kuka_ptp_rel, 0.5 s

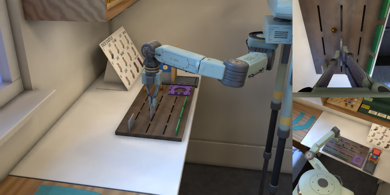R joints -74 96 83 97 83 96 68, 699 227 100, 0 0 -100, -100 2 0, 4. Torso joints 618. Base. Camera 410 1566 770, 21 -88 -43, -98 -22 -3

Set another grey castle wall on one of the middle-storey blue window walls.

PTP_REL {A1 5.56, A2 8.20, A3 -3.64, A4 2.28, A5 -8.34, A6 2.01, A7 4.39}
GRIP(0.0)
